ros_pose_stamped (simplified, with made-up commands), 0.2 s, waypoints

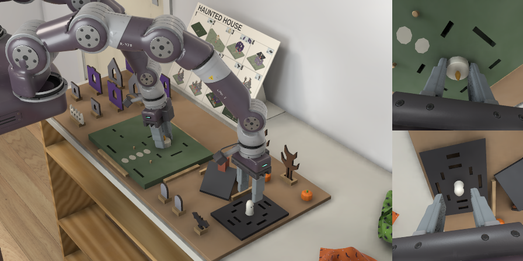R 429 -546 94, 0 0 -100, -1 100 0, 44. L 426 -154 46, 11 -10 -99, 89 45 5, 36. Base. Camera -428 -1518 1107, 49 69 -54, 81 -59 -2
right_pose: {position: {x: 0.4288, y: -0.5456, z: 0.0941}, orientation: {x: -0.005, y: 1.000, z: -0.001, w: 0.001}}
right_gripper: {position: 0.0439}
left_pose: {position: {x: 0.4257, y: -0.1543, z: 0.0460}, orientation: {x: 0.524, y: 0.849, z: -0.015, w: 0.072}}
left_gripper: {position: 0.0364}
base: {forward: 0.0000, left: 0.0000, turn_left: 0.000}

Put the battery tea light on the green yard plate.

left_pose: {position: {x: 0.4251, y: -0.1540, z: 0.0459}, orientation: {x: 0.524, y: 0.849, z: -0.015, w: 0.072}}
left_gripper: {position: 0.0524}
base: {forward: 0.0001, left: 0.0000, turn_left: 0.000}
